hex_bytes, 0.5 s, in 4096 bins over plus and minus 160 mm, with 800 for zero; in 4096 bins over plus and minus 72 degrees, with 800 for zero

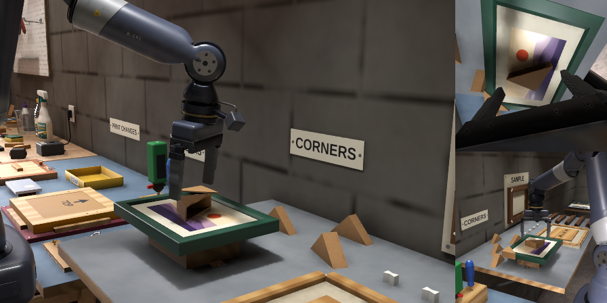R -63 227 871, -11 99 6, -44 1 -90, 110. Base. Camera 1323, 0 19 98, 100 0 0

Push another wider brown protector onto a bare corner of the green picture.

87E8009BB7F38007FF2A5800800800
